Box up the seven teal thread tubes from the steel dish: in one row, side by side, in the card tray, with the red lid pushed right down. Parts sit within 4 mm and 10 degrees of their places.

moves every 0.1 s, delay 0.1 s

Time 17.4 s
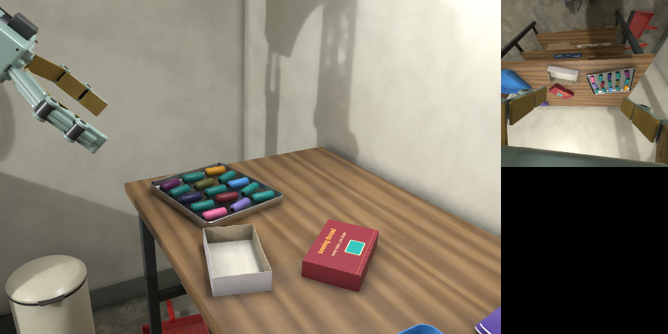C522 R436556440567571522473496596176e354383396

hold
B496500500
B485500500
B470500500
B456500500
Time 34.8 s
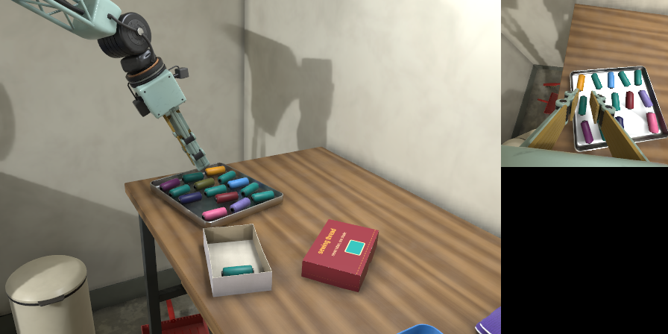C522 R468602517541589520544501410029e361475423

R500515500
R500507500
R500504499
hold
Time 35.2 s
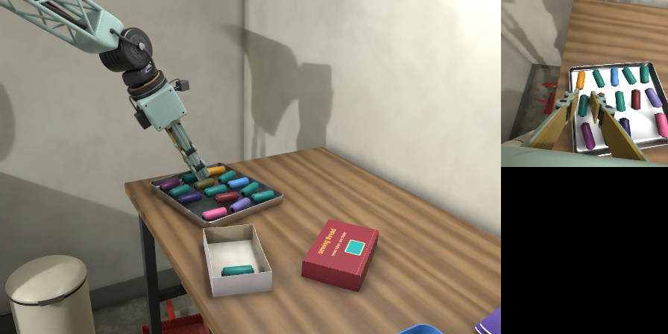C522 R468608517541589521544501410029e361477424

hold
hold
R500499500500500500489
hold
hold
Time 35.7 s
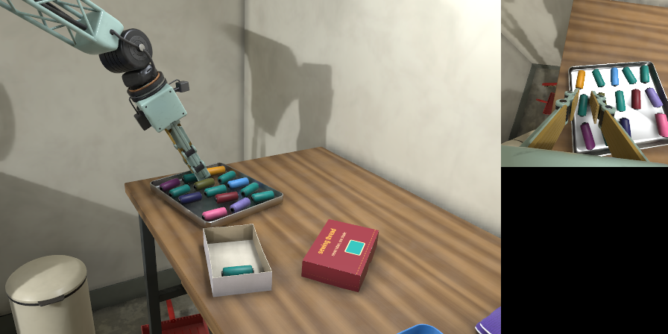C522 R468608517541589521544501410027e361477424

hold
hold
hold
R500487500
R500473498
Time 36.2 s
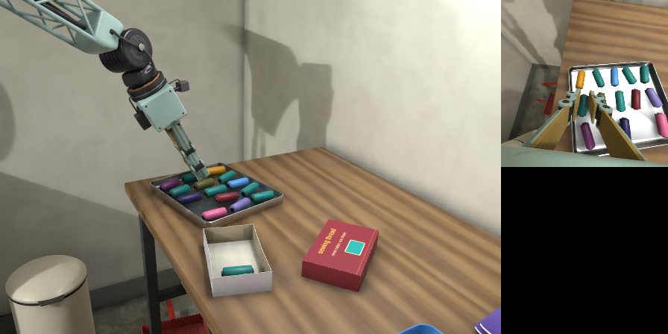C522 R468606517541589521544501410021e361476423

R503462488499501500500
R509465475499503501500
R514479461500504501500
R516492451500504501500
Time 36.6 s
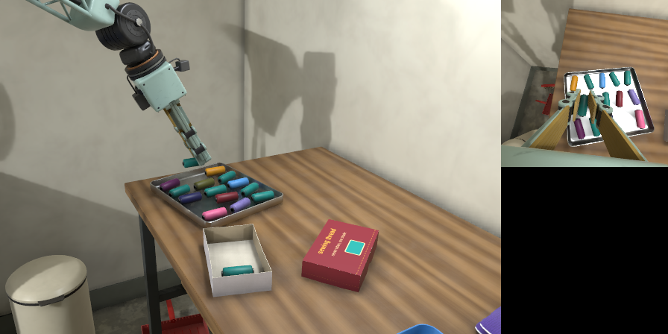C522 R471592507542589519541500409021e360466416

R518501447500505500500
R518501447499505500500
R518500447499505500500
R518501447499506501500
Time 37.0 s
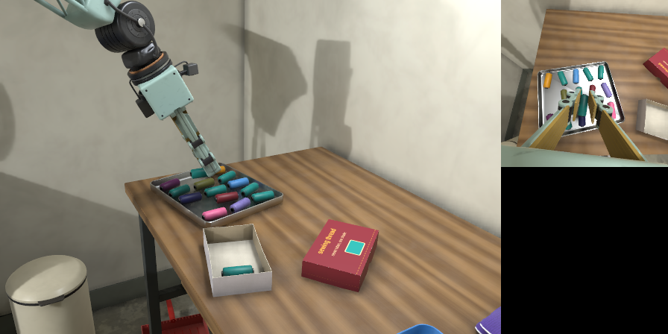C522 R479593485543589517535501406021e364459405

R518500447499506501500
R518500447498505501500
R518501447498505500500
R518501447499506500500
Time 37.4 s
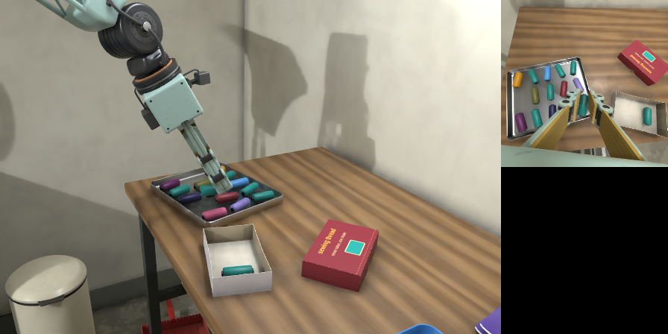C522 R487593463544589514528501404021e368455394

R517499446499506500500
R517499448499505500500
R514501457499504500500
R511500467499504500500
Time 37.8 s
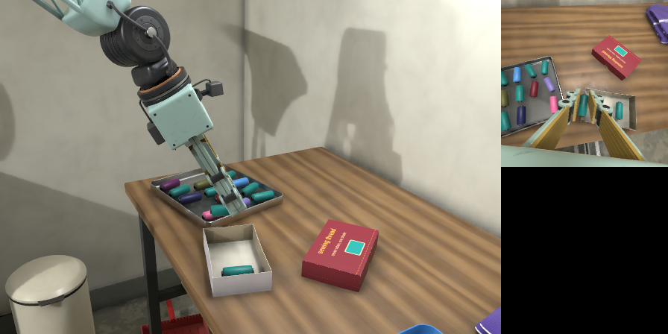C522 R494593441544589511522501402021e372451383

R507500480
R504500489
R502500496
hold
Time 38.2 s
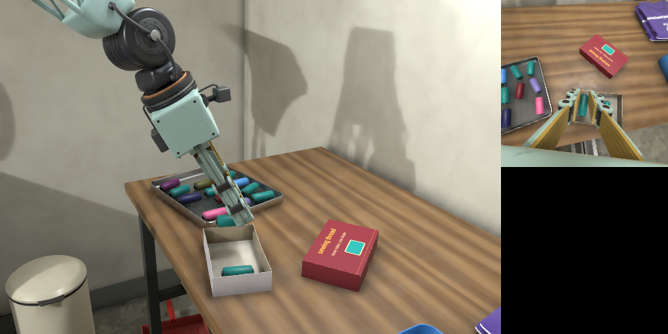C522 R496593435545589509519501402021e373451380

hold
hold
R499513500
R499525500
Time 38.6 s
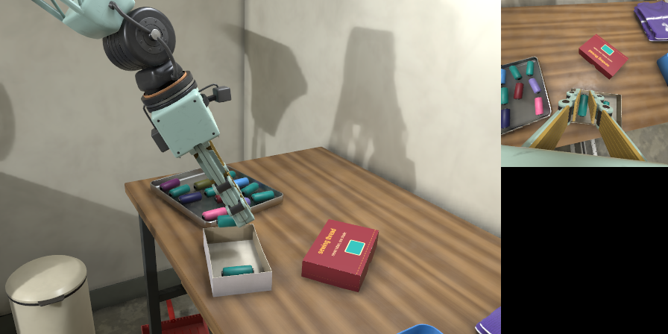C522 R496594435544589509519500402021e373452381

R500531500
R500526500
R500520500
R500515500
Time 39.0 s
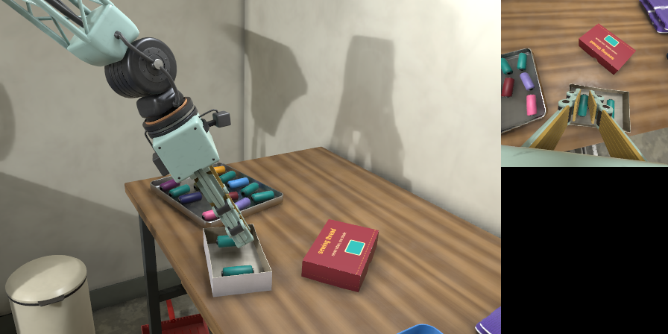C522 R496606435545589509519500402021e377457383

R499508500
R500503500500499500510
R500500500500499500504
hold
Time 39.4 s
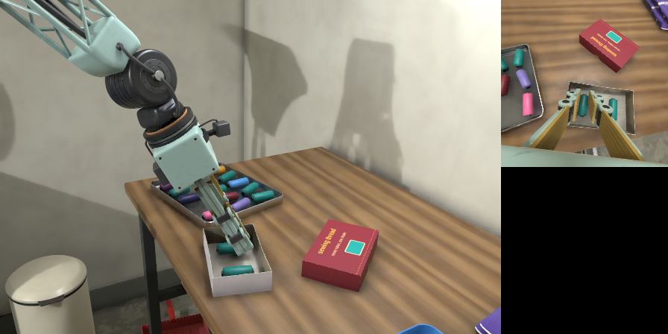C522 R496608435545589509520500402022e378458383

hold
R500500500
hold
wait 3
R501491500499501505500
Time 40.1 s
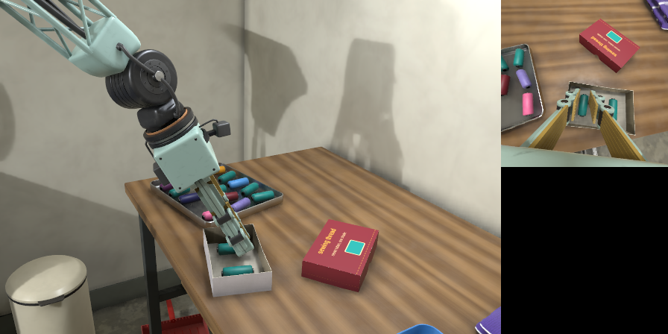C522 R496608435545589509520500402025e378458383

R502482499498501509500
R501481494497500513500
R498489488497500516492
R494497479497500517500
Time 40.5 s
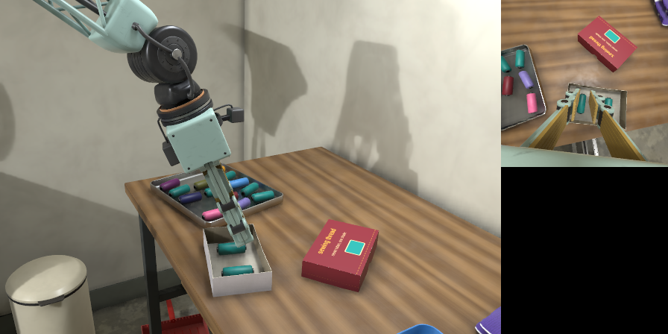C522 R496602433530595505519499402025e381461381

R492502474498500517500
R495508481498500516500
R500513491497500516500
R501517499497500513500
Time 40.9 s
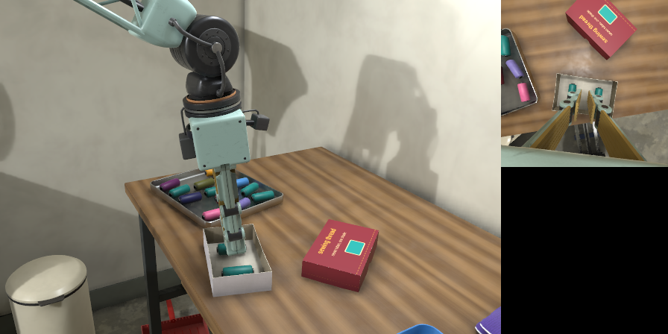C522 R494604426507600502519500402017e390471379

R502517499498500508500
R501512499
R500507500500500501540
R499502500500500500540
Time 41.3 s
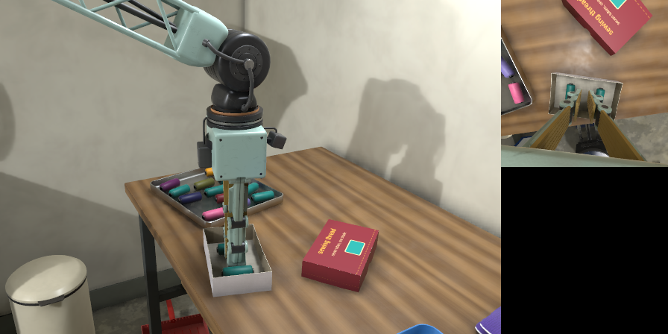C522 R494609425500600500520500402017e395480380

R500500500500500500540
R500500500500500500540
R500500500500500500540
R500502500500500500540
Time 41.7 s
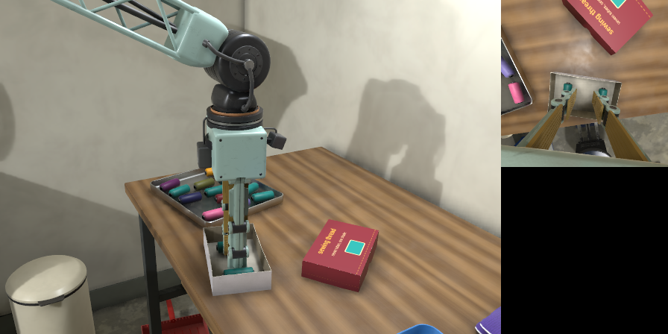C522 R494609425500600500520500402057e395480380

R500501500500500500528
hold
hold
hold
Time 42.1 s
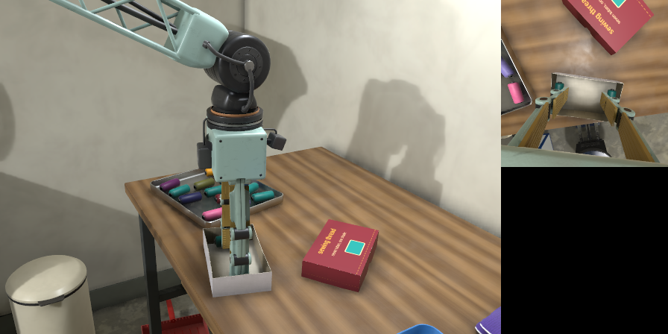C522 R494609425500600500520500402085e395480380

R500500500500500500493
hold
hold
hold
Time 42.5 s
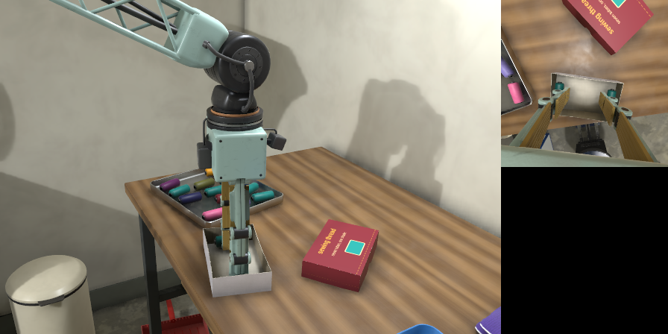C522 R494609425500600500520500402078e395480380

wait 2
R500486500
R500472502500500499500
R502462512501499496500
R505466525501498493460
